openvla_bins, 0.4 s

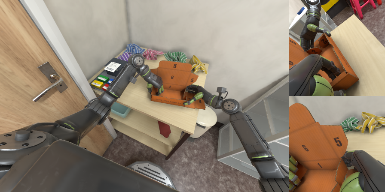R 232 -9 640, -84 16 52, 23 -76 60, 96, tips 14 -19 119, 21 109 122, 4 106 125, -12 109 120, -28 101 104. L 60 -16 666, 2 60 80, -95 -23 20, 21, tips 15 -27 125, 24 -63 125, 7 -63 125, -10 -40 63, -21 -40 59. Base. Camera 1334, 0 -62 -78

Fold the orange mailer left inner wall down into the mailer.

129 129 127 127 127 127 255 128 128 128 128 128 128 128 128 128 128 128 128 128 128 128 128 128 128 128 128 128 16 128 128 128 128 128 128 128 128 128 128 128 128 128 128 128 128 128 128
